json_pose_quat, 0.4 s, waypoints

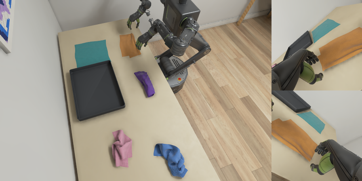R 386 -123 861, 7 2 -100, 100 -1 7, 43, tips 15 17 124, 21 76 125, 4 76 125, -12 76 122, -28 78 109. L 401 125 864, 8 -1 -100, -100 -1 -8, 43, tips 15 -18 124, 21 -76 125, 4 -76 125, -12 -77 121, -28 -79 110. Base. Camera 789 1081 1835, -17 -49 -85, -95 33 0
{"right": {"position": [0.386, -0.123, 0.861], "rotation": [0.018, 0.709, 0.705, 0.028], "gripper": 0.043, "thumb": [0.015, 0.017, 0.124], "index": [0.021, 0.076, 0.125], "middle": [0.004, 0.076, 0.125], "ring": [-0.012, 0.076, 0.122], "little": [-0.028, 0.078, 0.109]}, "left": {"position": [0.401, 0.125, 0.864], "rotation": [0.025, -0.710, 0.703, -0.030], "gripper": 0.043, "thumb": [0.015, -0.018, 0.124], "index": [0.021, -0.076, 0.125], "middle": [0.004, -0.076, 0.125], "ring": [-0.012, -0.077, 0.121], "little": [-0.028, -0.079, 0.110]}, "base": [0.000, 0.000, 0.000]}

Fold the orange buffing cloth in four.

{"right": {"position": [0.387, -0.124, 0.869], "rotation": [0.018, 0.708, 0.706, 0.028], "gripper": 0.044}, "left": {"position": [0.401, 0.125, 0.871], "gripper": 0.044, "little": [-0.028, -0.079, 0.109]}}
